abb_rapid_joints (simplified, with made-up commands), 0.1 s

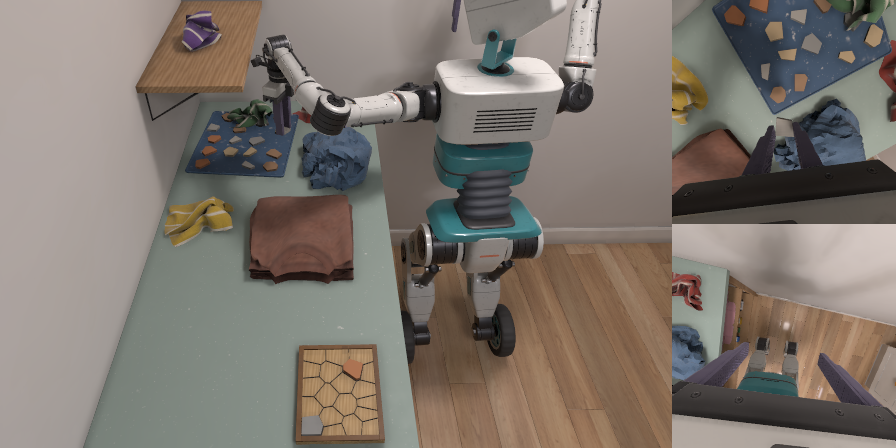R joints 154 7 -117 72 -27 100 -125, 371 -29 374, 0 0 -100, 0 -100 0, 128. L joints 69 131 -59 105 107 -101 39, 142 609 170, 1 0 -100, 87 -50 1, 32. Torso joints 264. Base. Camera -1306 579 1060, 74 -7 -67, -9 -100 0
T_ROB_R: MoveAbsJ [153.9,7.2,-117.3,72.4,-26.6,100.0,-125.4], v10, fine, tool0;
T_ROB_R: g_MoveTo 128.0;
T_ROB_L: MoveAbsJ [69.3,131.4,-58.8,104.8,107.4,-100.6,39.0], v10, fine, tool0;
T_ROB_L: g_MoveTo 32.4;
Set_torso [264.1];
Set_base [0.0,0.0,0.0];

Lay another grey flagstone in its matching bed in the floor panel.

T_ROB_L: MoveAbsJ [69.7,133.0,-59.3,104.5,107.8,-101.4,37.2], v150, fine, tool0;
T_ROB_L: g_MoveTo 0.3;
Set_base [-0.1,0.0,0.0];
